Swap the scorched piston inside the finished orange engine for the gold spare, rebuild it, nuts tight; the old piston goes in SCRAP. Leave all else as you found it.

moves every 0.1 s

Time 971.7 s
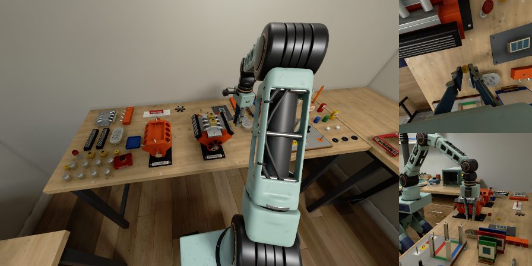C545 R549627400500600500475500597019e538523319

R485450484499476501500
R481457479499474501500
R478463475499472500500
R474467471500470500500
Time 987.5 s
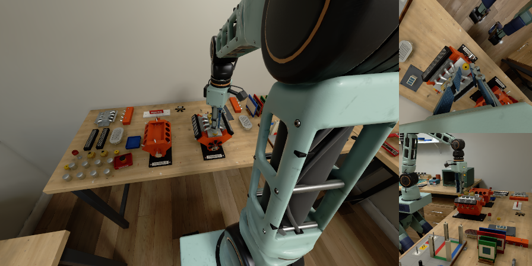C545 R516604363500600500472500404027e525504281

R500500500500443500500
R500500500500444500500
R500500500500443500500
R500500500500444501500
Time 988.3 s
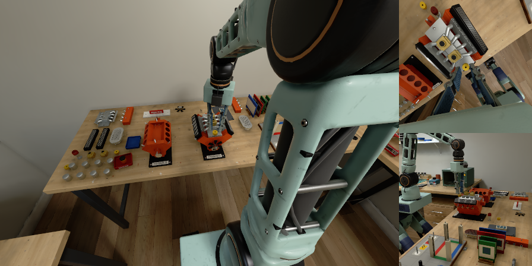C545 R516604363500600500599500487027e526504281

R500500500500444500500
R500500500500443500500
R500500500500443501500
R500500500499444501500
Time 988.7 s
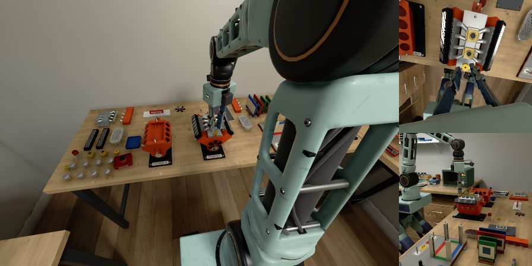C545 R516604363500600500575500566027e527504281

R500500500500443500500
R500501500500443500500
R500500500500444500500
R500500500500443501500
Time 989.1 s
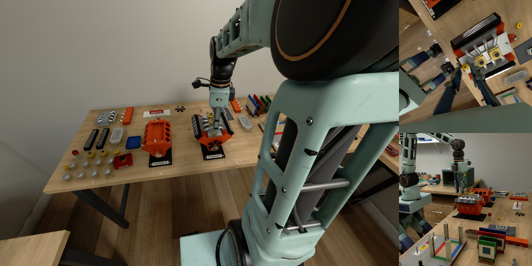C545 R516604363500600500499500600027e527504282

R500500500500444501500
R500500500500444501500
R500500500500444500500
R500502500500446500500
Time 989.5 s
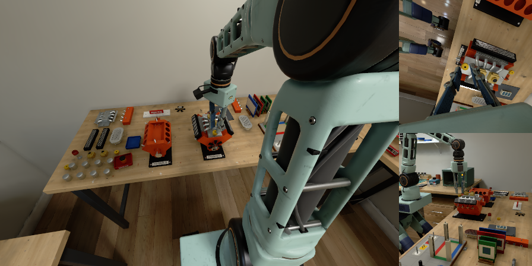C545 R516604363500600500424500565027e528504282

R500510500500458500500
R500517500500471501485
R500513500500485501500
hold
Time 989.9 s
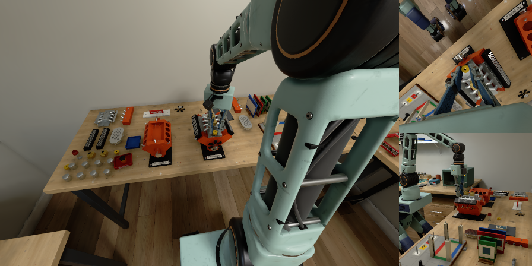C545 R516608363500600499403500523021e528504284

hold
hold
hold
hold
hold
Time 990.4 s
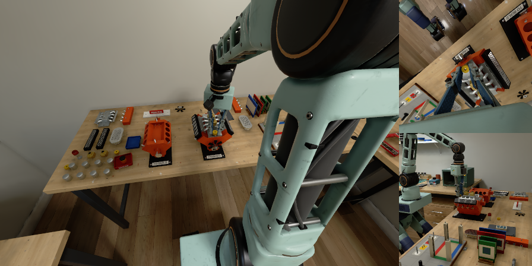C545 R516608363500600500403500523020e528504284

R500501500500519499500
R500501500500538499500
R500501500500549499500
R500501500500556500500
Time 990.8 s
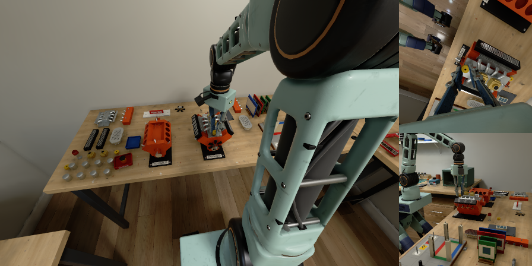C545 R516609363500600500430500572020e528504284

R500502500500559500500
R500502501500560499500
R499501501500560499500
R499501501500559499500
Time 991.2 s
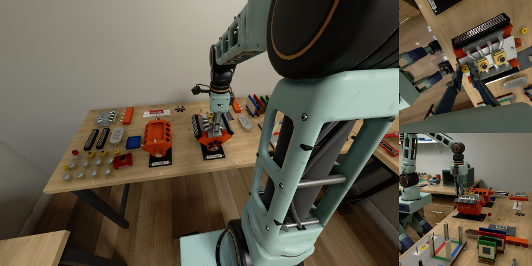C545 R516609363500600500511500599020e527504283

R500501501500559500500
R500501501500559500500
R500501501500559499500
R500501501500559499500
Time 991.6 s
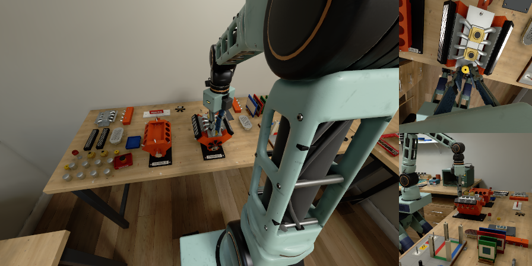C545 R516609363500600500584500555019e526504283

R500501501500559499500
R500501501501559499500
R500501501501559499500
R500501501500559499500
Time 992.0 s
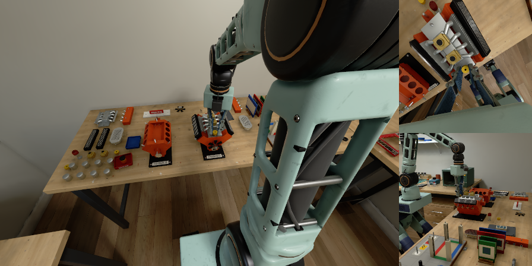C545 R516609363500600500596500471019e525504283

R500501501500558500500
R500501501500560499500
R500501501500559499500
R500501501500559499500
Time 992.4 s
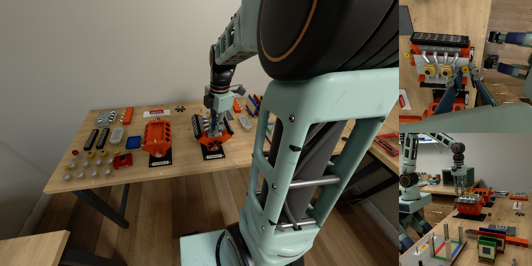C545 R516609363500600500538500407019e525504283

R500501501500559499500
R500501501500559499500
R501501501501558499500
R501501501501558499500
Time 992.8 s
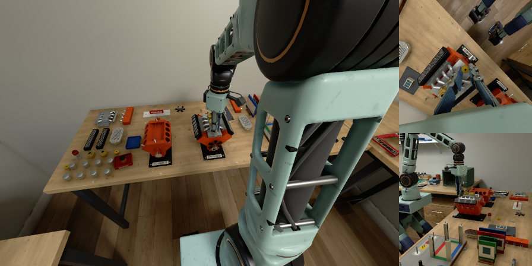C545 R516609363500600500453500412019e524504283

R500501501500552499500
R500501501500544499510
R500501501500526500507
hold
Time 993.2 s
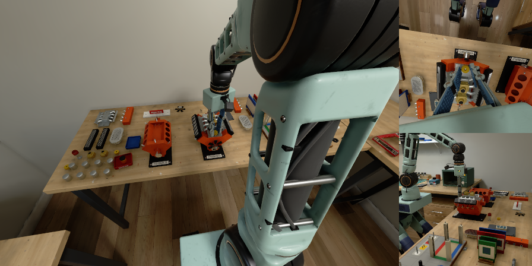C545 R516609363500600499415499447027e523504283

hold
R500498500501499500500
R500490500501490500500
R500482500500479500500
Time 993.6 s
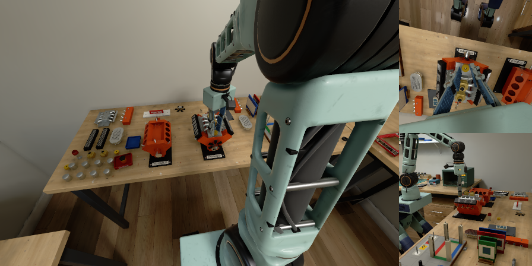C545 R516606363500600501421500439027e524504282

R500487500500463500500
R500496500500450500500
R500500500500445500500
R500500500500445500500
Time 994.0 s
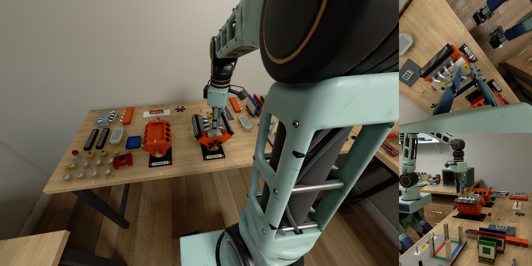C545 R516604363500600500484500401027e525504281

R500500500500444500500
R500500500499444501500
R500500500499443501500
R500500500500444501500
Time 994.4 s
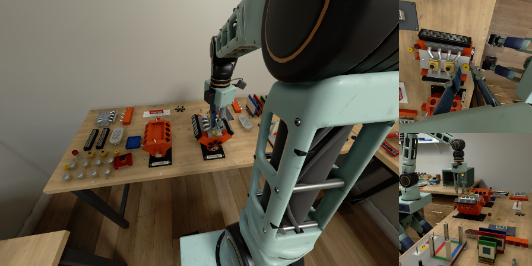C545 R516604363500600500564500423027e525504282

R500500500500444500500
R500500500500444500500
R500501500500443501500
R500500500500444501500
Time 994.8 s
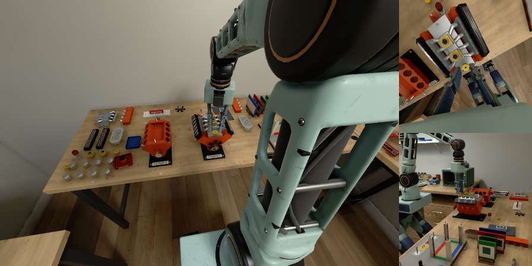C545 R516604363500600500600500497027e526504282

R500500500500443500500
R500500500500444500500
R501500500500444501500
R500500500500444501500
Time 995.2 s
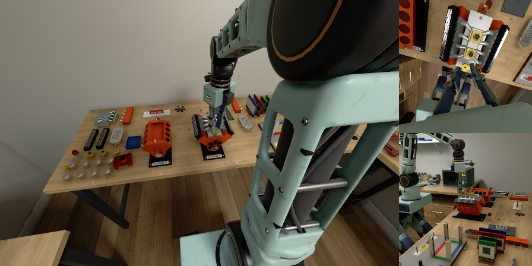C545 R516604363500600500568500574027e526504282

R500500500500443500500
R500500500500444500500
R500500500500445501500
R500500500500444501500
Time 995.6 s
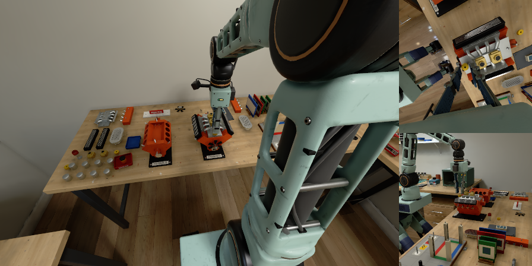C545 R516604363500600500489500599027e527504282

R500500500500443500500
R500500500500444500500
R500500500500444501500
R500502500500446501500
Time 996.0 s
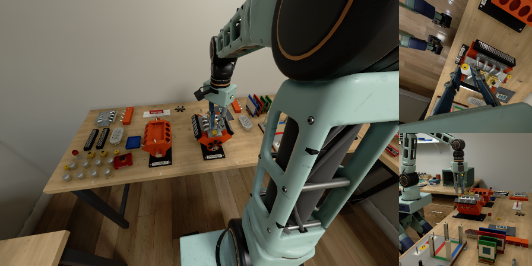C545 R516604363500600500418500557027e528504282

R500510500500457500500
R500517499500471500485
R500513500500485500500
hold
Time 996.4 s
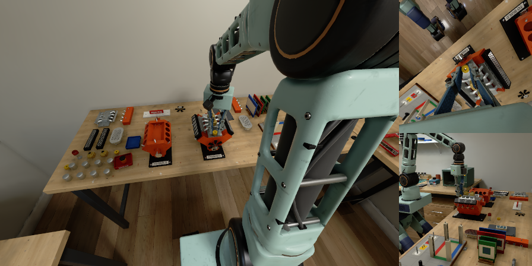C545 R516609363500600500403500523020e528504284

R500502500
hold
hold
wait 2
R500502500500519500500
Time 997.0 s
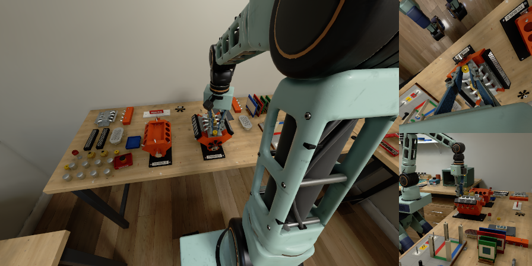C545 R516609363500600500404500526019e528504284

R500502500500538500500
R500502500500550500500
R500502500500556499500
R500502500500558499500
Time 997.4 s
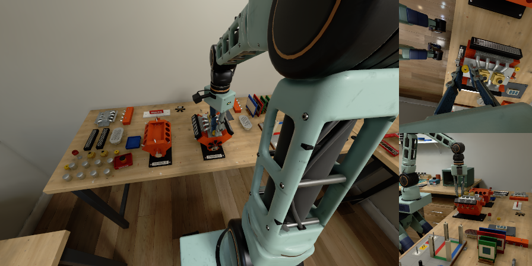C545 R516609363500600500448500585019e527504284

R500502500500559499500
R499502501500559499500
R499502501500560500500
R499502501500560500500
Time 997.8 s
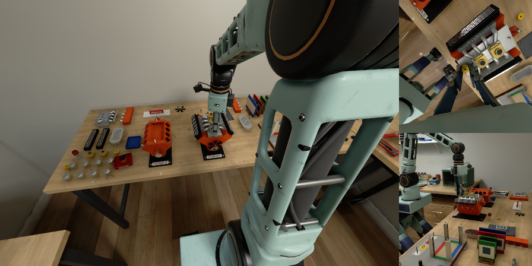C545 R516609363500600500532500595019e527504283

R499502501500560500500
R499502501500559499500
R500502502500559499500
R500502502500560500500
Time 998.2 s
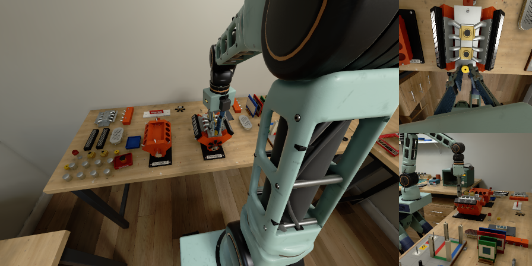C545 R516609363500600500594500535019e526504284

R500502502500559500500
R500502502500559499500
R500502502500559499500
R500502502501559499500
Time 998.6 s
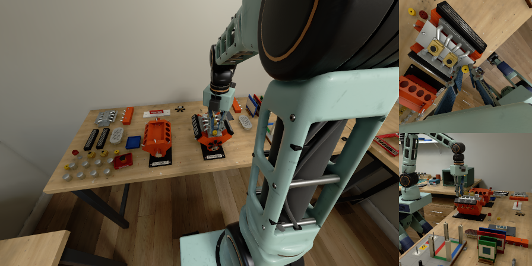C545 R516609363500600499587500450019e525504284

R500502502501559499500
R501502502500559499500
R501502502500560499500
R501502501500560499500
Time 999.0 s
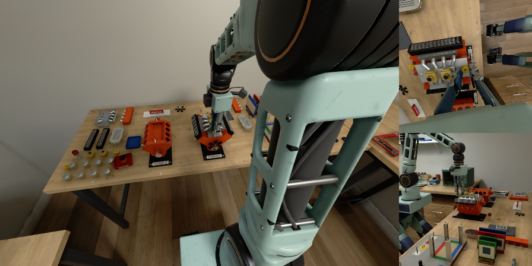C545 R516609363500600499518500402019e524504284

R501502501501559499500
R501502501500560499500
R501502501500558499500
R501501501500554499500
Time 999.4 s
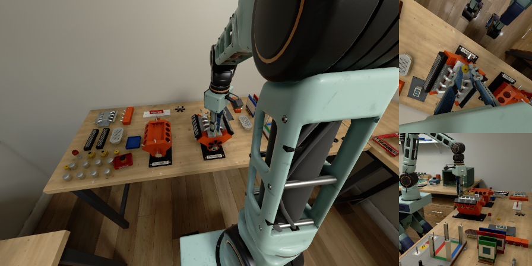C545 R516609363500600500437500423019e523504283

R501501501500545499510
R501501501500528499507
hold
hold
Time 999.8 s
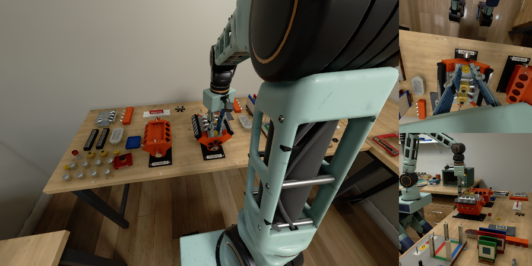C545 R516609363500600500415500448027e523504283

R500498500500499500500
R500490500500490500500
R500483500500479500500
R500487499500464501500
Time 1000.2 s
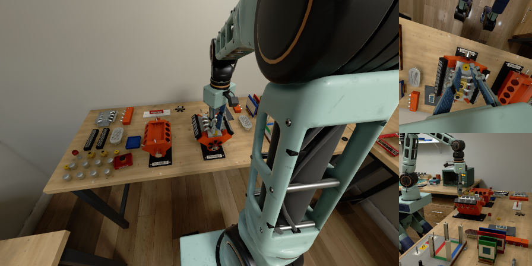C545 R516604363500600500429500430027e523504282

R500496500500450501500
R500500500500444500500
R499500500500444500500
R500500500500444501500
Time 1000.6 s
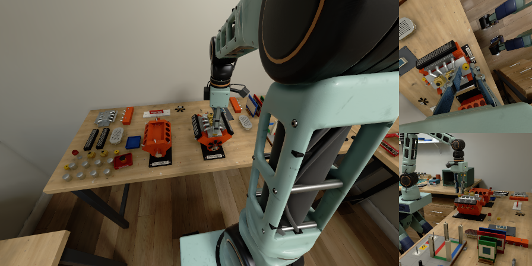C545 R516604363500600500505500400027e524504281

R500500500500444501500
R500500500500444500500
R500500500500444500500
R500500500500444501500
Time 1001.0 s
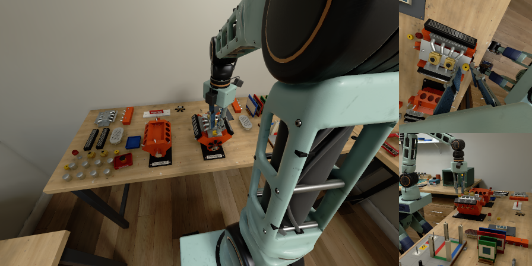C545 R516604363500600500578500438027e525504281

R500500500500444501500
R500500500500443500500
R500501500500444500500
R500500500500444500500
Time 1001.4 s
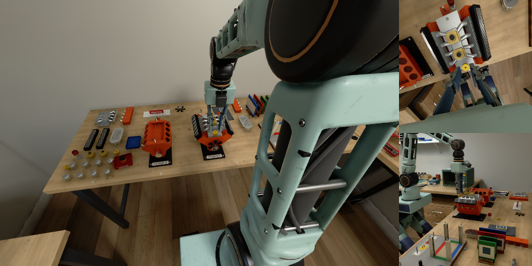C545 R516604363500600500598500518027e526504281

R500500500500444500500
R500500500500443501500
R501500500500444501500
R500500500500443500500
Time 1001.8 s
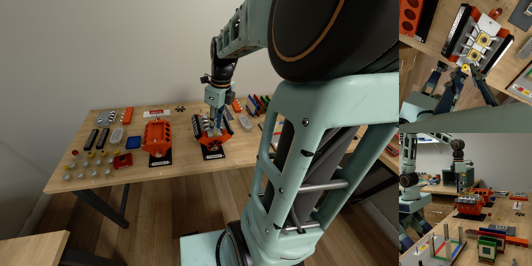C545 R516604363500600500551500586027e526504281

R500500500500443500500
R500500500500443500500
R500500500500443500500
R499500500500444501500
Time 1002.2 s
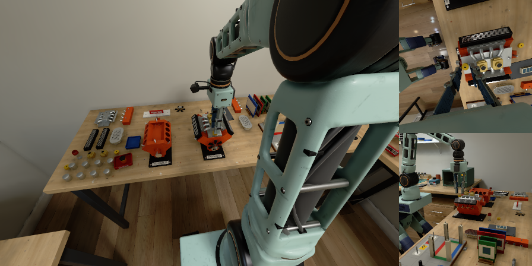C545 R516604363500600500467500595027e527504282

R500500500500444501500
R500500500500444500500
R500502500500447500500
R500510500500457500500
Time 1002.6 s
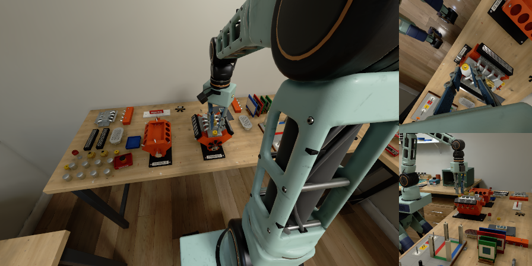C545 R516605363500600500409500541027e528504282

R501517500500471500485e497501506
R500513500500485500500e496501504
hold
hold
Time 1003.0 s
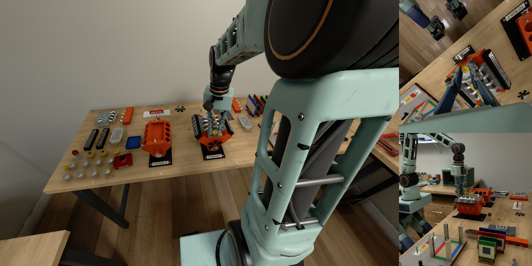C545 R516609363500600500403500523020e527504284

hold
hold
hold
hold
R500500500500521500500
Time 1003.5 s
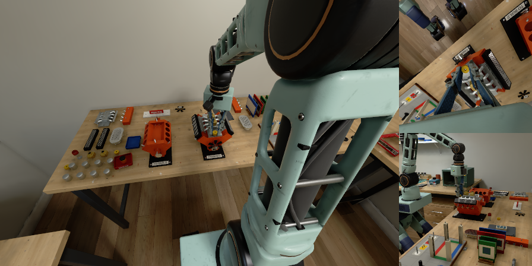C545 R516609363500600500404500527020e527504283

R500500500500542500500
R500500500500549500500
R500500500500550500500
R500500500500549499500
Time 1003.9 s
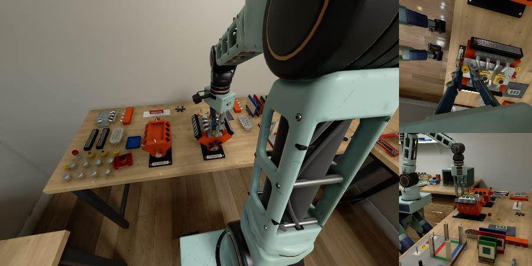C545 R516609363500600500448500585020e526504283

R500500500500549499500
R500500501500550500500
R500500501500549500500
R500500501500550499500
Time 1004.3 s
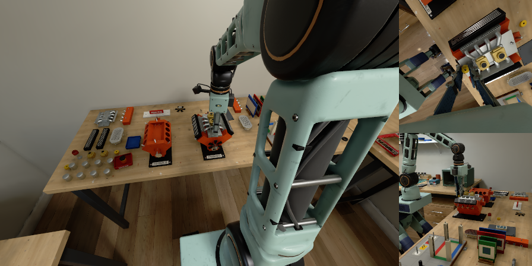C545 R516609363500600500520500598019e525504283

R500500501500549499500
R500500501500550500500
R500500501501551500500
R500500501501550499500
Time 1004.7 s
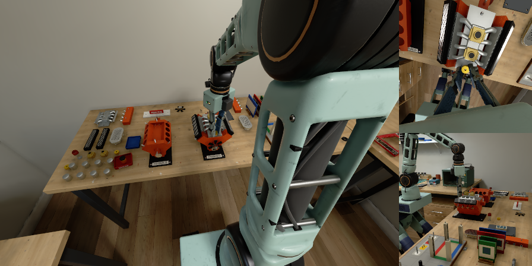C545 R516609363500600500582500557019e525504283

R500500501500548499500
R500500502500543500500
R500500502500537500500
R500500502500530500500
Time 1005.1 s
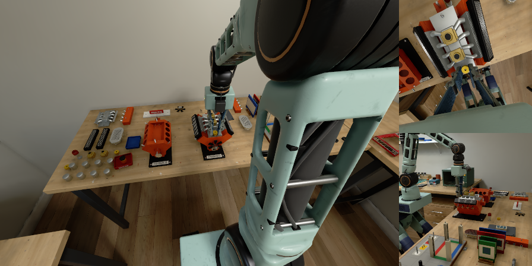C545 R516609363500600499600500499019e524504284

R500500502501524499500
R500500501501519499500
R500500502500516500500
R500500502500516500500
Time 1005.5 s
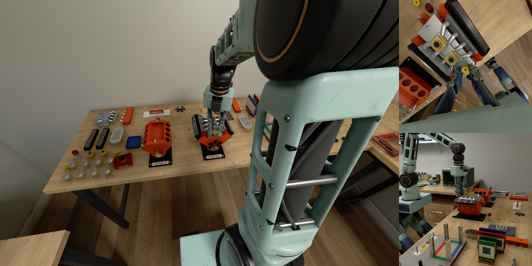C545 R516609363500600499596500471019e524504283

R500500502501516500500
R500500501501512500500
R500500501501507500500
R500500500500500500500
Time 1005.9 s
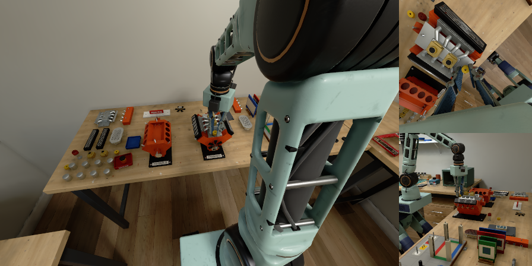C545 R516609363500600500590500457019e524504283

hold
hold
hold
hold
R500500500500499500510
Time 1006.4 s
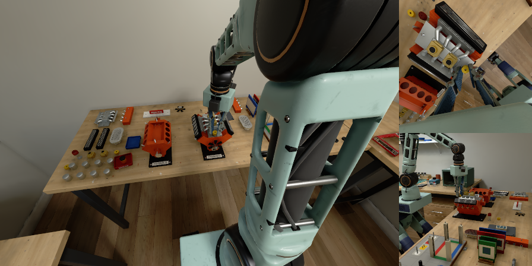C545 R516609363500600500591500458019e524504283

R500499500500499500507
R500493500
R500485501
R499475505500498500500
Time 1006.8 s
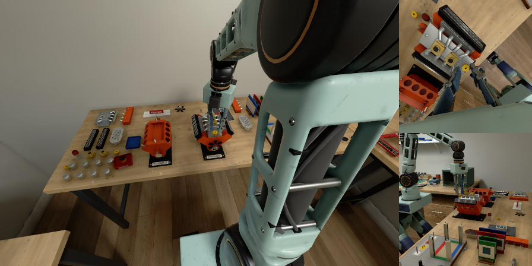C545 R516605363500600500591500459028e524504282

R498468511500496500500
R496471525500491500500
R493480540500486500500
R491495551500482500500
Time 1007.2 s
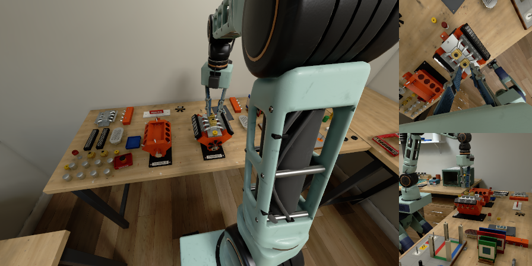C545 R514593376500600500597500475027e522506288

R491506555500478500500
R490515556500477500500
R490520556500479500500
R490526556501482501500
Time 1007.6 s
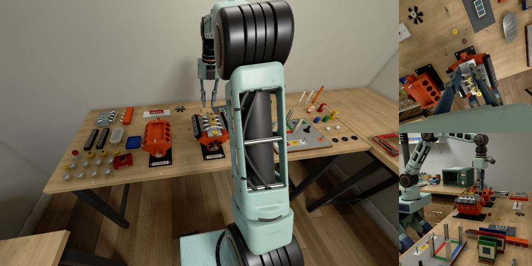C545 R509600401500600499600500507027e518517312

R491533556501486501500
R492540551501493500500
R492546545
R494552535
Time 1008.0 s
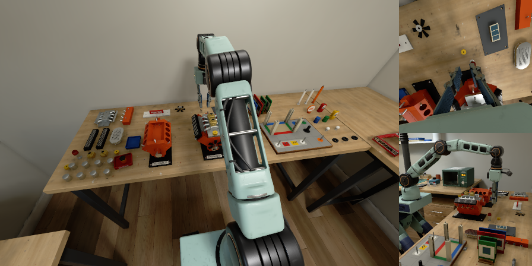C545 R506617421501600499599500516027e515538333

R496556526
R497547515
R499535506
R500519502
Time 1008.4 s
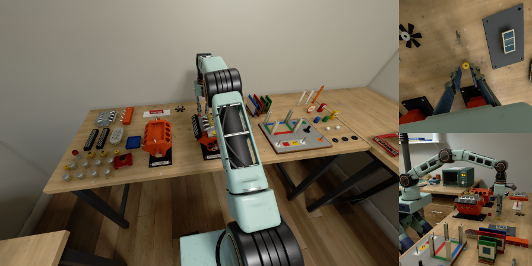C545 R505636427500600499599500516027e514551341

R500508501
R500503500
hold
hold
hold
